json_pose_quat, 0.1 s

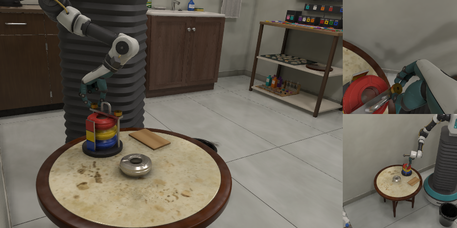R 138 -474 656, 0 -1 -100, -97 -26 0, 20, tips 15 29 124, 24 64 125, 6 64 125, -10 42 56, -22 42 51. Base. Camera 582 -1371 1030, -17 91 -38, 98 21 6
{"arm": {"position": [0.138, -0.474, 0.656], "rotation": [0.002, 0.793, -0.610, 0.002], "gripper": 0.020, "thumb": [0.015, 0.029, 0.124], "index": [0.024, 0.064, 0.125], "middle": [0.006, 0.064, 0.125], "ring": [-0.010, 0.042, 0.056], "little": [-0.022, 0.042, 0.051]}, "base": [0.000, 0.000, 0.000]}

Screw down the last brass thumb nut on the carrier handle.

{"arm": {"rotation": [0.001, 0.886, -0.463, 0.002], "gripper": 0.025, "thumb": [0.015, 0.026, 0.124], "index": [0.024, 0.068, 0.125], "middle": [0.006, 0.068, 0.125], "ring": [-0.010, 0.042, 0.057], "little": [-0.021, 0.042, 0.051]}}
